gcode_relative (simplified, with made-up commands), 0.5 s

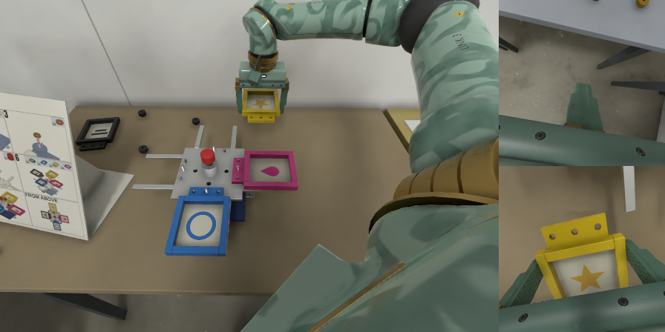R 514 -439 124, 0 -1 -100, 69 72 0, 103. L 358 518 170, 30 30 -90, 71 -71 0, 0. Base. Head -43 49. Camera 146 -53 493, 48 -45 -76, -68 -73 0

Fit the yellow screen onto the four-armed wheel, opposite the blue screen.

T1 G91 G1 X0.0 Y120.4 Z12.0 A0.0 B0.0 C0.0 S95.0
T2 G91 G1 X0.0 Y0.0 Z0.0 A0.0 B0.0 C0.0 S0.4
